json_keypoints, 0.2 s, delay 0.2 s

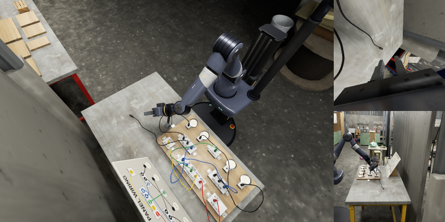R 622 -107 148, 54 -62 -56, 74 5 67, 31. Base. Camera 841 326 1008, -32 -39 -87, -80 60 3
{"arm": {"points": [556.5, -32.1, 215.8, 602.9, -107.8, 131.2, 640.8, -105.4, 165.1]}, "base": [0.0, 0.0, 0.000]}

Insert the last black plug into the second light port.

{"arm": {"points": [617.5, -90.9, 183.3, 638.9, -185.8, 108.6, 686.0, -171.6, 121.3]}, "base": [0.0, -0.2, 0.000]}
